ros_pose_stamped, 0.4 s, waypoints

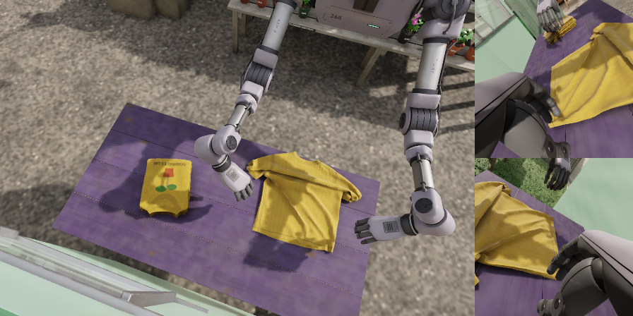R 629 -198 118, 3 9 -100, 34 94 10, 36, tips 15 21 125, 23 73 125, 5 73 125, -13 73 122, -34 73 109. L 629 253 118, 3 -10 -99, -34 94 -10, 37, tips 15 -21 124, 23 -73 125, 5 -73 125, -13 -72 121, -34 -73 109. Base. Camera 966 -108 1138, -39 -13 -91, -33 94 1
right_pose: {position: {x: 0.6291, y: -0.1977, z: 0.1184}, orientation: {x: 0.172, y: 0.984, z: 0.048, w: 0.006}}
right_gripper: {position: 0.0364}
right_thumb: {thumb_x: 0.0150, thumb_y: 0.0211, thumb_z: 0.1249}
right_index: {index_x: 0.0228, index_y: 0.0726, index_z: 0.1253}
right_middle: {middle_x: 0.0050, middle_y: 0.0725, middle_z: 0.1254}
right_ring: {ring_x: -0.0131, ring_y: 0.0727, ring_z: 0.1216}
right_little: {little_x: -0.0336, little_y: 0.0733, little_z: 0.1095}
left_pose: {position: {x: 0.6286, y: 0.2527, z: 0.1176}, orientation: {x: -0.172, y: 0.984, z: -0.050, w: 0.008}}
left_gripper: {position: 0.0367}
left_thumb: {thumb_x: 0.0149, thumb_y: -0.0208, thumb_z: 0.1244}
left_index: {index_x: 0.0228, index_y: -0.0725, index_z: 0.1253}
left_middle: {middle_x: 0.0050, middle_y: -0.0725, middle_z: 0.1255}
left_ring: {ring_x: -0.0130, ring_y: -0.0723, ring_z: 0.1213}
left_little: {little_x: -0.0336, little_y: -0.0734, little_z: 0.1090}
base: {forward: 0.0000, left: 0.0000, turn_left: 0.000}

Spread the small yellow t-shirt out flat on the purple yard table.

right_pose: {position: {x: 0.6340, y: -0.1945, z: 0.1205}, orientation: {x: 0.172, y: 0.984, z: 0.050, w: 0.007}}
right_gripper: {position: 0.0363}
right_thumb: {thumb_x: 0.0149, thumb_y: 0.0212, thumb_z: 0.1249}
right_index: {index_x: 0.0229, index_y: 0.0735, index_z: 0.1256}
right_middle: {middle_x: 0.0050, middle_y: 0.0731, middle_z: 0.1255}
right_ring: {ring_x: -0.0136, ring_y: 0.0733, ring_z: 0.1212}
right_little: {little_x: -0.0339, little_y: 0.0734, little_z: 0.1095}
left_pose: {position: {x: 0.6337, y: 0.2558, z: 0.1209}, orientation: {x: -0.172, y: 0.984, z: -0.049, w: 0.010}}
left_thumb: {thumb_x: 0.0149, thumb_y: -0.0210, thumb_z: 0.1244}
left_index: {index_x: 0.0233, index_y: -0.0725, index_z: 0.1253}
left_middle: {middle_x: 0.0050, middle_y: -0.0721, middle_z: 0.1250}
left_ring: {ring_x: -0.0136, ring_y: -0.0724, ring_z: 0.1213}
left_little: {little_x: -0.0338, little_y: -0.0734, little_z: 0.1090}
base: {forward: 0.0553, left: 0.0363, turn_left: 0.000}
